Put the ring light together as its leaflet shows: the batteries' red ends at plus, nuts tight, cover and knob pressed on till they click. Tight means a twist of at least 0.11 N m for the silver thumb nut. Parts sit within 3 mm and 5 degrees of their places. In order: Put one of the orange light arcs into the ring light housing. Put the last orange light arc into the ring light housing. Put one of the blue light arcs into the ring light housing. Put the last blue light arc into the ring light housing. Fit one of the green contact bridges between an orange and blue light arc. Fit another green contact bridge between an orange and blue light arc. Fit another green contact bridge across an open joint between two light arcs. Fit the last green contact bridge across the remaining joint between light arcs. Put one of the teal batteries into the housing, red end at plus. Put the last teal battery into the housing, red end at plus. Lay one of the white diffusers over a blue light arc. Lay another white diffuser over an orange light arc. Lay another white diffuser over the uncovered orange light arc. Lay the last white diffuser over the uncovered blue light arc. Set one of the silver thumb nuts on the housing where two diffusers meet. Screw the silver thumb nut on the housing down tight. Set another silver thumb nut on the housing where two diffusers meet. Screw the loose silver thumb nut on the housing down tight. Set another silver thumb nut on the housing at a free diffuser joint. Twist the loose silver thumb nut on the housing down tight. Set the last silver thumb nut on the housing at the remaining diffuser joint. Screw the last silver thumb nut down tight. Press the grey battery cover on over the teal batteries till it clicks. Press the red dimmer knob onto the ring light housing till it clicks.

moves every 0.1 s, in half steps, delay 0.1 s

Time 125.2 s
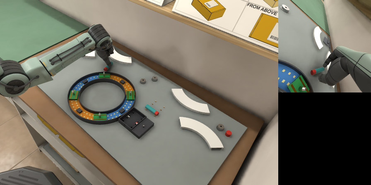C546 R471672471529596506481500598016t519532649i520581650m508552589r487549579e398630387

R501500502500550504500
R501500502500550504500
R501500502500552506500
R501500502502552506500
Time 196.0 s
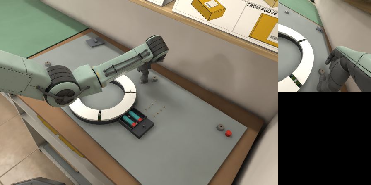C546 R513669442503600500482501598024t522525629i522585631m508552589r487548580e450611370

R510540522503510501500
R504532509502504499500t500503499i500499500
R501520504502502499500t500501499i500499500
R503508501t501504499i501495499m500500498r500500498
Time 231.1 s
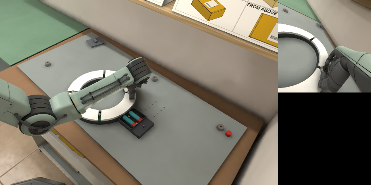C546 R501675421501600500485500599015t522532629i523580630m508552589r487549579e434630354

R498500501501448502500
R498498501501466502500
R500498500498482501500
hold
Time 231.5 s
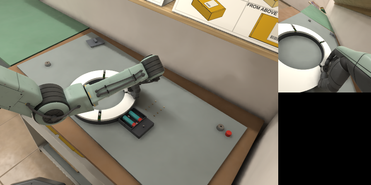C546 R501675421501600500457500590015t522532629i523580630m508552589r487549579e441624358

hold
R500500500501502502500t500501500i500499500
R500500500500504500500t500505500i500496500
R500500500500504500500i500495500
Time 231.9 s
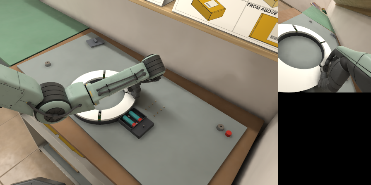C546 R501675421500600500458500591013t522533629i523579630m508552589r487549579e441625358

R498500501500504500500t500502500i500495500
R498500501500504500500t500498499i500495500
R498500501500506500500t500500499i500499499
R500500500500520500500t501506498i501496498m500500497r500500498
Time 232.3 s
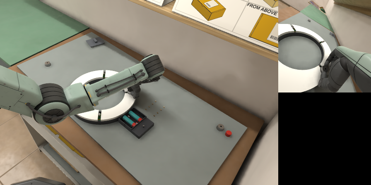C546 R500675421500600500461500592011t521532629i524575631m508552589r487549579e440625357

R501500497500536500500t502508497i501495497m500500496r500500496
R501500497500552500500t502508497m500500496
R499500498500562500500i501494497m500500496r500500497
R499500498500566500500t501508497i501493497m500500496r500500497
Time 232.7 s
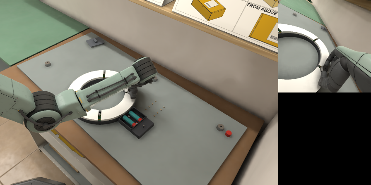C546 R501675421500600500491500600009t522535628i524575630m508552585r487549575e434630354

R499500498499566498500i502492497m500500496r500500497
R497500499499568498500m500500496r500501497
R497500499499568498500t501510496i502490496m500500496r500501497
R498500501499566498500
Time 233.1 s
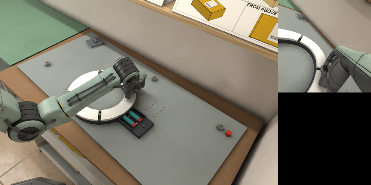C546 R501675420500600500547500588008t522536628i525575630m508552579r487550571e419638350

R498500501499566498500m500501498r500501497
R498500501500566500500
R498500501500564500500i501490496m500501498r500501498
R498500501499564498500
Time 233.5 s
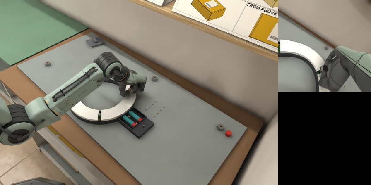C546 R501675419499600501584500554009t522536628i524575630m508553576r487551568e411641350

R498500501499564498500
R498500501497566499500
R498500501498566501500
R498500501498566501500
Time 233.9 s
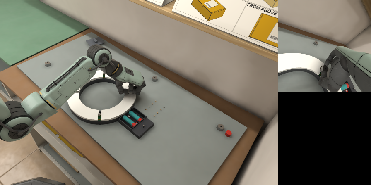C546 R500675419500600501600500507009t522536628i524575630m508554575r487551568e410640355

R498500501498568501500
R498500501498568501500
R499500503498568501500
R499500503498568501500
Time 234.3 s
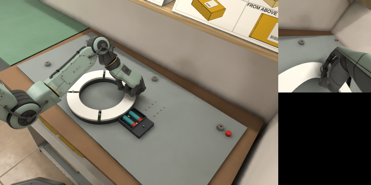C546 R500675419500600501590500457009t522536628i524575630m508554575r487551568e414636365

R499500503498566501500
R499500503498566501500
R499500503499566503500
R499500503499554503500
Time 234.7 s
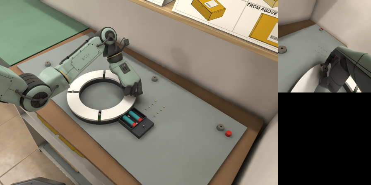C546 R499675419501600500558500418009t522536628i524575630m508554575r487551568e423627376

R499500503501536502500
R500500500501518502500
hold
Rt501507498i501492497r500501499
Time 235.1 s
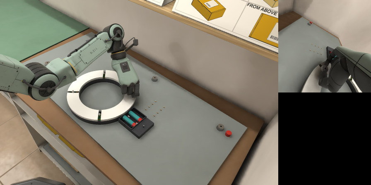C546 R499675419500600500543500410009t522536628i524575630m508554575r487551568e426623380

Rt501504499i501495498m500501500
Rt501503499i501496499
Rt500502499i500498499m500500501
R501500502500498500500t500500499i499500500m500499500r500499501
R500500500500496500500i500501500
R500500500500496500500t500499500
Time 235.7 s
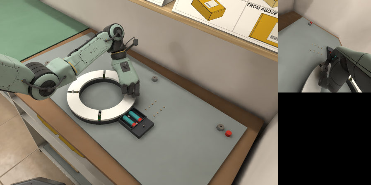C546 R499675419500600500545500411010t522535629i523576631m508554576r487551567e426624380

R502500499500484500500t500499500i500501500
R502500499500466500500t500497500i500502500
R500500500500452500500t500496500i500503500
R499500498500440500500m500500501
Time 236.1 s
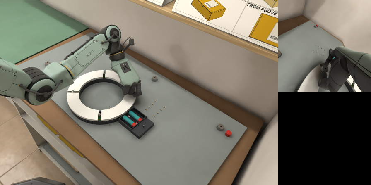C546 R499675420500600500564500424015t522532629i524578631m508553575r487551568e422628375

R501500497500434500500t500500499i499502500m500499507r500498505
R504500499502434499500t500501500r500499506
R503502501502434499500m500500507r500499507
R502502499501434497500m500500507r500499507
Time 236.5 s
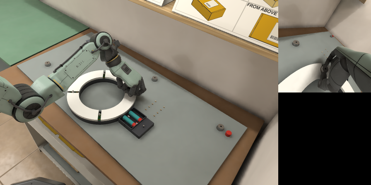C546 R500675419499600500594500465015t522531629i523580631m508552583r487549574e414636364

R502500499502434499500m500500506
R503500501502434499500m500500504r500500503
R503500501502434499500
R502502499502434499500r500500501
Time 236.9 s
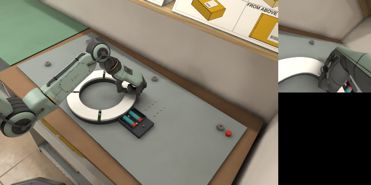C546 R500675419500600499600500510015t522532629i523580631m508552589r487549579e411640356

R503500501502436499500
R501500502503436501500
R501500502501436502500
R503500501501438502500
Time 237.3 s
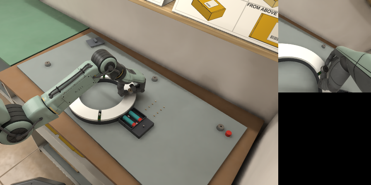C546 R501675420501600499582500557015t522532629i523580631m508552589r487548580e411641350

R503502501503436501500
R501502502503434501500
R501500502501446502500
R500498500501462502500
